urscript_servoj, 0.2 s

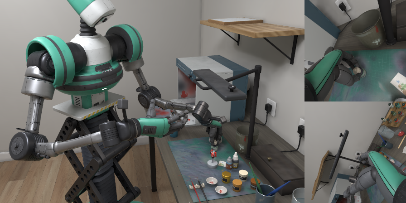R joints 10 32 -8 112 -75 50 -134, 452 -74 366, -19 97 16, 94 23 -26, 96, tips 15 -12 123, 21 106 124, 4 106 125, -13 107 122, -28 104 102. L joints 14 12 -13 91 -22 -100 89, 460 310 51, 1 -1 -100, -13 -99 1, 16, tips 16 -32 124, 23 -62 125, 6 -63 124, -10 -40 63, -21 -39 56. Torso joints 328. Camera 890 -748 708, -56 74 -37, 81 59 -4
servoj([0.1726, 0.5657, -0.1477, 1.9504, -1.3154, 0.8785, -2.3316]) # right
rq_move(0) # right
set_thumb([0.015, -0.012, 0.123]) # right
set_index([0.021, 0.106, 0.124]) # right
set_middle([0.004, 0.106, 0.125]) # right
set_ring([-0.013, 0.107, 0.122]) # right
set_little([-0.028, 0.104, 0.102]) # right
servoj([0.2393, 0.2134, -0.2182, 1.5880, -0.3918, -1.7369, 1.5598]) # left
rq_move(214) # left
set_thumb([0.016, -0.032, 0.124]) # left
set_index([0.023, -0.062, 0.125]) # left
set_middle([0.006, -0.063, 0.124]) # left
set_ring([-0.010, -0.040, 0.063]) # left
set_little([-0.021, -0.039, 0.056]) # left
set_torso([0.328])

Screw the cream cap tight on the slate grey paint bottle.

servoj([0.1778, 0.5643, -0.1519, 1.9461, -1.3181, 0.8777, -2.3296]) # right
servoj([0.1011, 0.3954, -0.2695, 1.7464, -0.2124, -1.4823, 1.2947]) # left
rq_move(253) # left
set_thumb([0.017, -0.055, 0.115]) # left
set_index([0.022, -0.052, 0.121]) # left
set_middle([0.006, -0.052, 0.120]) # left
set_ring([-0.010, -0.040, 0.061]) # left
set_little([-0.020, -0.040, 0.055]) # left
